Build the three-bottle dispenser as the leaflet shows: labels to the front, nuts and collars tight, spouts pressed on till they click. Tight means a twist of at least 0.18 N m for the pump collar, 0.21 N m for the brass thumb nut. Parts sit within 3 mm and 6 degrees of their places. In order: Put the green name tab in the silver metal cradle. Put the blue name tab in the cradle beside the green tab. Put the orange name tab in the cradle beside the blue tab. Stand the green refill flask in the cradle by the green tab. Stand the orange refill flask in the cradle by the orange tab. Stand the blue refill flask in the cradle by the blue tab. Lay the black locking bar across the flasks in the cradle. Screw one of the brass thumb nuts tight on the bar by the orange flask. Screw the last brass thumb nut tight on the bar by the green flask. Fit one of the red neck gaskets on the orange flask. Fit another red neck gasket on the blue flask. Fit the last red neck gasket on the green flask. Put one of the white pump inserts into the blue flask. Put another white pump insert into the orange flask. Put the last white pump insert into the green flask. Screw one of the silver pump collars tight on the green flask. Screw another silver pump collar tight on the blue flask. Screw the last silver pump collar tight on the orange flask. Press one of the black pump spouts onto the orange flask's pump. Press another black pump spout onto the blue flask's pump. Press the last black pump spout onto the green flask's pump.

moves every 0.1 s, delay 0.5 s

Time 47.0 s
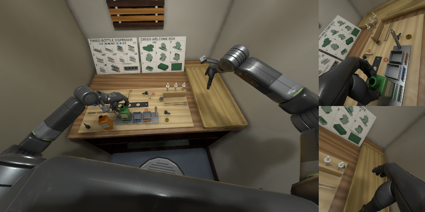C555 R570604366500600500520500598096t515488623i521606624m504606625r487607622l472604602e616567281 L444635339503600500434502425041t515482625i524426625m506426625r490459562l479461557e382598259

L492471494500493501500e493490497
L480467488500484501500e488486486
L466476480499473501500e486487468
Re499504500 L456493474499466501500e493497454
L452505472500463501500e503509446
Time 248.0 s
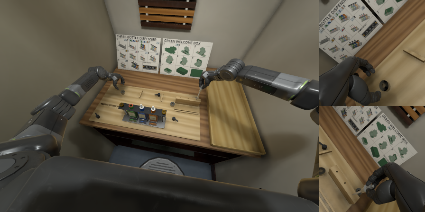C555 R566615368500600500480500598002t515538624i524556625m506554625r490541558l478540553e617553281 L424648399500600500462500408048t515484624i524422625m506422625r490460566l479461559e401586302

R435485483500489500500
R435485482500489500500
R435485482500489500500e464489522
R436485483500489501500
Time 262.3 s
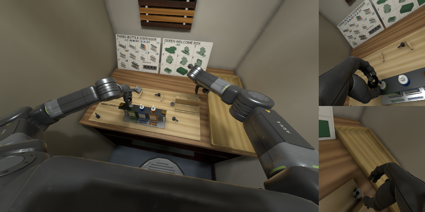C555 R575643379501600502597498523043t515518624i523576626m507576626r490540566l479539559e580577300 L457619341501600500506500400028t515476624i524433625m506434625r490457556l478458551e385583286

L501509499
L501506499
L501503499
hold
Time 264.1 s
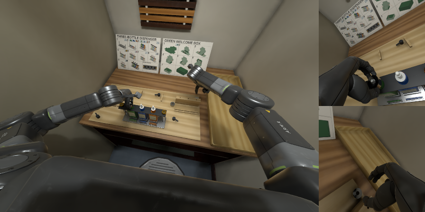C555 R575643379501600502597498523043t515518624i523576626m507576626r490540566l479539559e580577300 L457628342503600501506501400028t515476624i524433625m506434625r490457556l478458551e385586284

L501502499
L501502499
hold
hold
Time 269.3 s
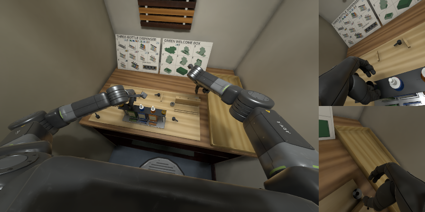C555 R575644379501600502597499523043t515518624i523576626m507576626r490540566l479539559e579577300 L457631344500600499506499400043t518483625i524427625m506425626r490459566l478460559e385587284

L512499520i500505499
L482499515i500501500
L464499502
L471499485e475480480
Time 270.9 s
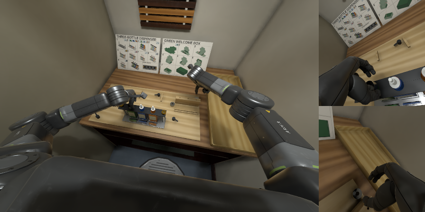C555 R575644379501600502597499523043t515518624i523576626m507576626r490540566l479539559e579577300 L457631344500600499506499400043t518483625i524426625m506425626r490459566l478460559e385587283

L513499520i500505500
L483499515i500501500m500503499
L466499503m500501500
L479499492
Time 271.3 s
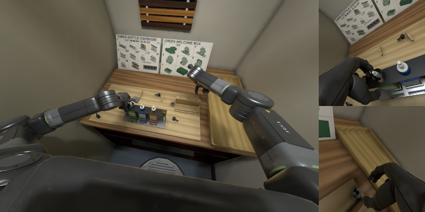C555 R576643379501600502597498523043t515518624i523576626m507576626r490540566l479539559e580577301 L457631339500600500506500400044t515481624i523420626m506425626r490459566l478460559e388589284

L503498490
L514499492
hold
hold
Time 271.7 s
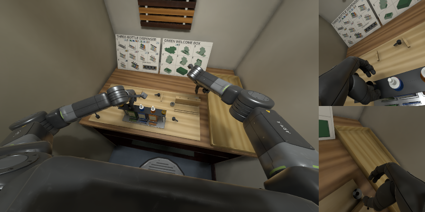C555 R575644379501600502597499523043t515518624i523576626m507576626r490540566l479539559e579577300 L457632344500600499506499400042t518483625i524426625m506426625r490459566l478460559e385587283

hold
L500499498
hold
hold
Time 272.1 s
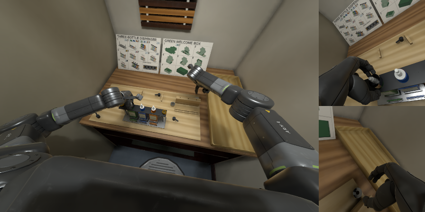C555 R575643379501600502597498523043t515518624i523576626m507576626r490540566l479539559e580577300 L457631342500600500506500400040t515481624i524426625m506426626r490459566l478460559e386588284

L501500499
L501500499
hold
hold
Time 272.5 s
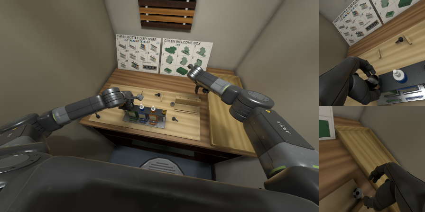C555 R575643379501600502597498523043t515518624i523576626m507576626r490540566l479539559e580577300 L457631342500600500506500400040t515481624i524426625m506426626r490459566l478460559e386588284

L508499499
L514500501
L514499506
L506499510
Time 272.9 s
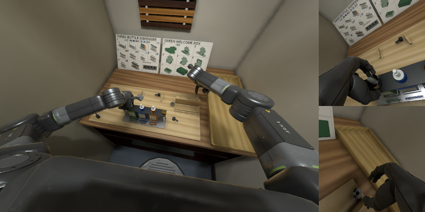C555 R575643379501600502597498523043t515518624i523576626m507576626r490540566l479539559e579577300 L457632342500600500506500400040t515481624i524426625m506426626r490459566l478460559e386588284

L485499507
L468498499
L471498485e476480481
L490499477t496495499e487490488
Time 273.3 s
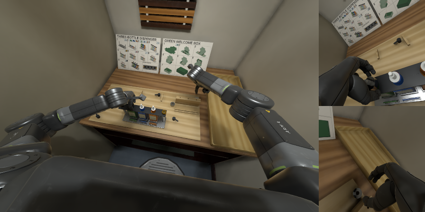C555 R575643379501600502597498523043t515518624i523576626m507576626r490540566l479539559e579577300 L461632343500600500506500400040t515481624i524426625m506426626r490459566l478460559e390591286

L519500482t499498500e509510505
L536500496e527522519
L532500511
L512499520i500504500
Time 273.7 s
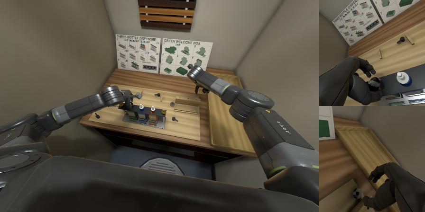C555 R575643379501600502597498523043t515518624i523576626m507576626r490540566l479539559e579577300 L452632343500600500506500400042t516482625i524426625m506426626r490459566l478460559e383586281

L482499515i500501500
L464498502
L470499485
L490499477
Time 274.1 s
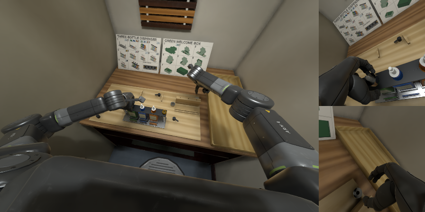C555 R575644379501600502597499523043t515518624i523576626m507576626r490540566l479539559e580577300 L462632340500600500506500400041t515480625i524425625m506424626r490459566l478460559e390591286

L519500483
L536499496
L532499511e526516523
L512499520e513503515
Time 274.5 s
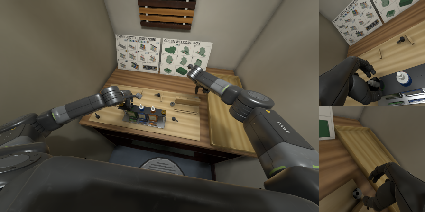C555 R575643379501600502597498523043t515518624i523576626m507576626r490540566l479539559e580577300 L452632342500600500506500400041t516482625i524426625m506426626r490459566l478460559e383586281

L483499516e490489497
L465499502e475480482
L471499485
L490499477t496496499
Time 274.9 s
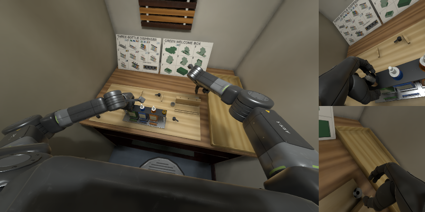C555 R575644379501600502597499523043t515518624i523576626m507576626r490540566l479539559e580577300 L462632340500600500506500400041t515481625i524425625m506424626r490459566l478460559e390592285

L519499482
L536499496
L532499511t501500500
L513499520i500504500
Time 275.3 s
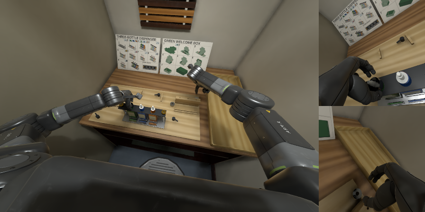C555 R575643379501600503597498523043t515518624i523576626m507576626r490540566l479539559e580577300 L452632343500600500506500400041t516482625i524426625m506426626r490459566l478460559e383586281

L482498516i500501500
L464499502
L470499485e474480480
L490498477t495495500e487490488
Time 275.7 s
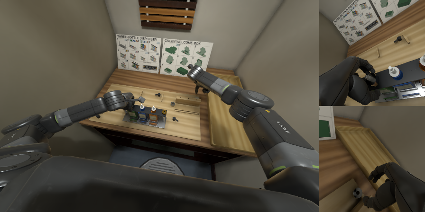C555 R575644379501600502597499523043t515518624i523576626m507576626r490540566l479539559e580577300 L462633340500600500506500400041t515480624i524425625m506424626r490459566l478460559e390592285

L519499483500500500500t498499500e510510506
L536499496t499500500e527522519
L532500511e527518521
L513499520
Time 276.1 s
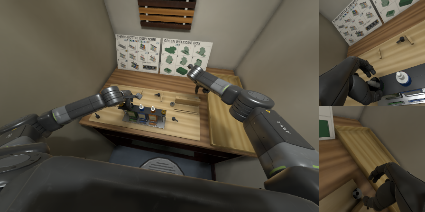C555 R575643379501600502597498523043t515518624i523576626m507576626r490540566l479539559e580577300 L452632343500600500506500400041t516482624i524426625m506426626r490459566l478460559e383586281

L482499515
L466498503500499500500
L480499492501493500500t499499500
L503500489501486500500
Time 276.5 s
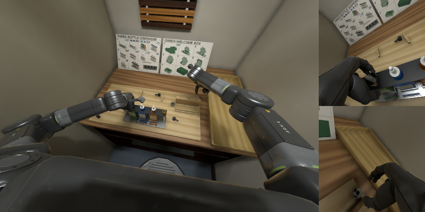C555 R575643379501600502597498523043t515518624i523576626m507576626r490540566l479539559e580577300 L462633340500600500506500400041t515481624i524425625m506424626r490459566l478460559e390592285

L515501491500482500500
L509500496500483501500
L504499498500489501500
L501499498500495500500
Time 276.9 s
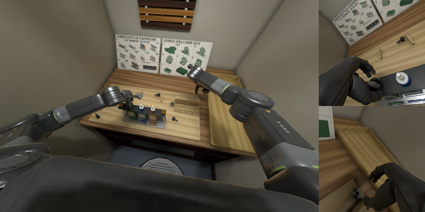C555 R575643379501600503597498523043t515518624i523576626m507576626r490540566l479539559e580577300 L454632344500600500510500400042t516483625i524426625m506426626r490459566l478460559e385588283

hold
hold
hold
hold
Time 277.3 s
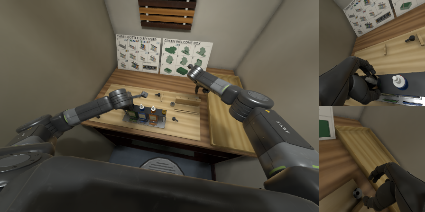C555 R575644379501600502597499523043t515518624i523576626m507576626r490540566l479539559e579577300 L457633341500600500531500405040t515481625i524426625m506426626r490459566l478460559e393595286

L500498499t500497500i500503500m500503500
Lt500494500i500505500m500506500
Li500505500
Lt500495500i500505500m500506500
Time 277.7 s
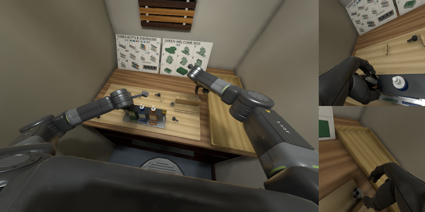C555 R575643379501600502597498523043t515518624i523576626m507576626r490540566l479539559e579577300 L457633341500600500532500405040t515481625i524426625m506426626r490459566l478460559e393595286

Lt500500499i500501500m500506500
Lt501494498i499503499m500503498
Lt501484496i499507498m500506497r500500498l501500498
Lt502480495i499509498m500508496r500500497
L501499499500502500500l501500497
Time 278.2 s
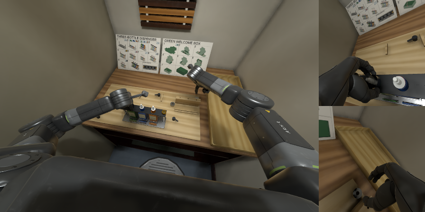C555 R575643379501600502597498523043t515518624i523576626m507576626r490540566l479539559e579577300 L457633341500600500532500405030t515476625i524431626m506432626r490459566l478460559e393595286

L501499499500508500500t501482495i499509498m500509497r500500497
L500499499500515500500t501482495r500500497l500500498e486487495
L500499498500519500500t501481495i498510498l500500498
L500499498500521500500t500479494i498511497m500510496r499500497l500499498
L501498498500521500500t499477493i498513497m500511496l500499498
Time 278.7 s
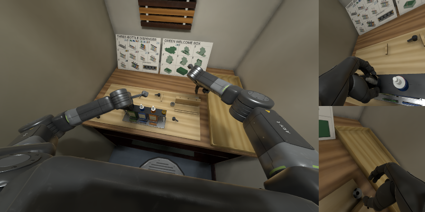C555 R575643379501600502597498523043t515518624i523576626m507576626r490540566l479539559e579577300 L457633341500600500531500405027t515474624i524432625m506432625r491460563l479460557e393595286

L501499499500519500500t497476492i499514496r500499497l500499498
L501499499500514500500l500499498
L501499499500510499500t495477492m500511496r500499498l500499498
L501499498500507499500
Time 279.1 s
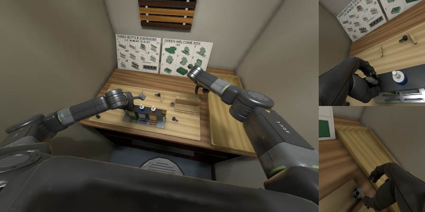C555 R575643379501600502597498523043t515518624i523576626m507576626r490540566l479539559e580577300 L457633341500600500507500400027t518473624i523431626m506433625r490460560l479460554e387589283

L501499499500498501500
Lt493477492r500498499
hold
hold
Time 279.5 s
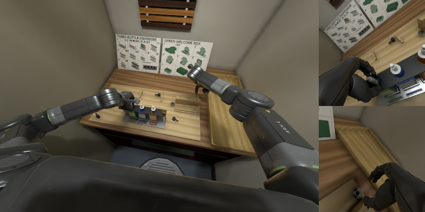C555 R575643379501600502597498523043t515518624i523576626m507576626r490540566l479539559e580577300 L457633341500600500487500401026t520473624i524431625m506433625r490459557l478458552e383585281

hold
R500505499 L500499499500504500500t493478493i498513497
R500513499 L501498499500508500500t492480494i499512497m500510497
R501522499 L501498499500508500500t492482494i499511497m500509497
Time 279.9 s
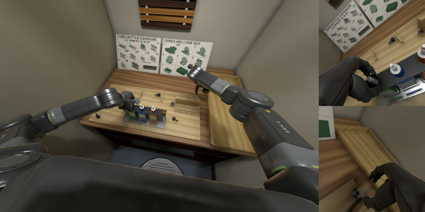C555 R575643379501600502597498523043t515518624i523576626m507576626r490540566l479539559e579577300 L457633341499600500489500401026t518473624i524431625m506433625r490457556l478458551e383586282

R500526499 Lt494487496i499508498m500506498
R500524499 L501499499500498500500t498495499i499503499m501502499
R501518499 L501498499500493500500t500501500i500499500m501499500
R502509499 L501498498500491500500t500501500i500499500m500499500
L501496498500491500500t499501500i500498500m500498500
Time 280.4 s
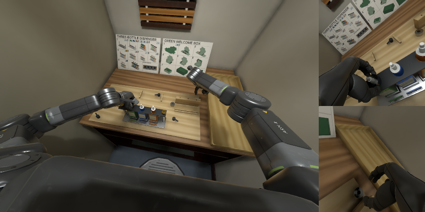C555 R575649379501600502597498523043t515518624i523576626m507576626r490540566l479539559e577579300 L457633341499600500482499402026t519473624i524431626m505433625r490457556l478458551e382585281

L501488499501494500500t499502500i500498500m500498500
L499479499501496500500i500497500m500497500
L489473499500490500500t500502500i500498500
L478474499500480500500t499502500i499500500r500501502l500501501
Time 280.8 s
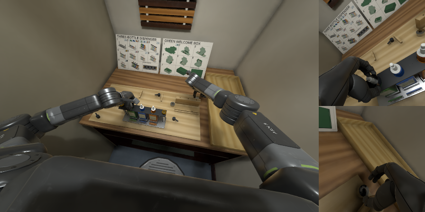C555 R575657379501600502597499523043t515518624i523576626m507576626r490540566l479539559e572582300 L457633341499600499490499401030t519475624i524430626m506432626r490457556l478458551e384586282

L467487499500471500500t498501500i500501500r500503503l500500503
L459502499500464500500t497501500i500501500m501500500r500501505l500501503
L453513499500460500500r500501504l501502506e496501492
R500499499 L453518499500459500500e498503493
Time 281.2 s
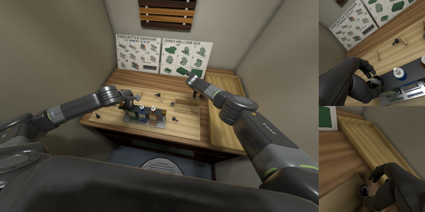C555 R575657379501600502597498523043t515518624i523576626m507576626r490540566l479539559e572583300 L455626341500600500501500400035t519477624i524427626m506428626r490457556l478458551e384585283

L453520499500459501500r500500502l500500503e500505494
L452521499500458501500r500500502l500500502e502508495
L452522499500458501500e502509496
L452522499500458500500r500500502e503509497
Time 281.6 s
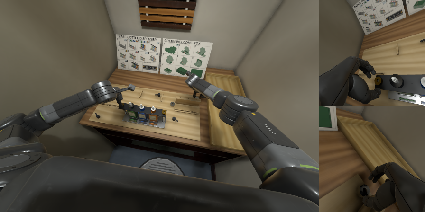C555 R575657379501600502597498523043t515518624i523576626m507576626r490540566l479539559e572583300 L439625341501600500547500412036t516478624i524427626m506428626r490459561l478460555e382584280

L452521499500457500500r500500502
L453520498500459500500
L455521498499461500500r500500502
L460520499499465501500
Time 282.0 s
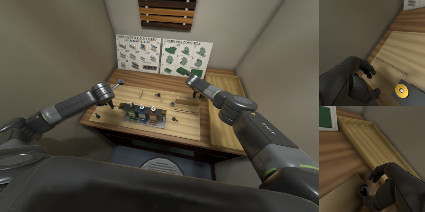C555 R575657379501600502597498523043t515518624i523576626m507576626r490540566l479539559e572583300 L419634341500600500588500452036t516478624i524427626m507428626r490459563l478461559e382587278

L471519499500473501500
L482516499501484501500
L492509498500492501500
L498502499
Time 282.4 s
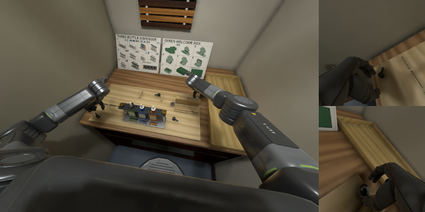C555 R575657379501600502597498523043t515518624i523576626m507576626r490540566l479539559e572582300 L400643341501600500600499509036t516478624i524427626m507428626r490459565l478461559e384590277

hold
hold
hold
hold
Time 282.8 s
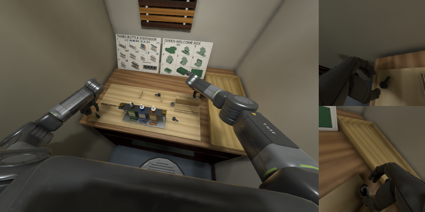C555 R575657379501600502597498523043t515518624i523576626m507576626r490540566l479539559e572582300 L391650341500600500593500536036t516478624i524427626m507428626r490459566l478461559e386594277

hold
L501498499
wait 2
R500505499 L500498499
R500511499
R500515499
R500513499
R501510498
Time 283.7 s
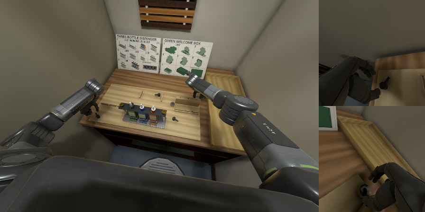C555 R575657379501600502597498523043t515518624i523576626m507576626r490540566l479539559e572582300 L391650341500600500593500536036t516478624i524427626m507428626r490459566l478461559e387594278

R501507498t500504500i500496500m500497500
R501506498t500506500i500494500m500495500
R500506497i500494500m500495500
Rt500504500i500494500m500494500
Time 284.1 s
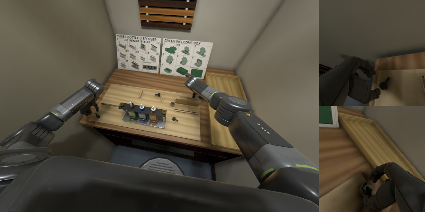C555 R575662379501600502597499523043t515518624i523576626m507576626r490540565l479539559e566585300 L391650341500600500593500536036t516478624i524427626m507428626r490459566l478461559e387594278

Rt500504500i500494500m500494500
Rt500504500i500493500m500494500 L501498499
Rt500502499i500497499m500499499
Rt500508498i499496498m500497498r499500501l500501499
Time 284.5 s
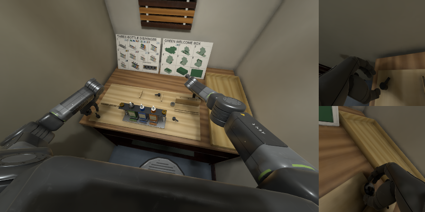C555 R576663380501600502597498524033t515523624i523570626m506572626r491541563l479539559e563585300 L391650341500600500593500536036t516478624i524427626m507428626r490459566l478461559e387594278

Rt501514496i499495497m499495497r499500498l501500497
Rt501515496i499494498m499494498r499500497l501501497
R500504497r500501497
R500503498t501514497i499494499m500494498l501501498
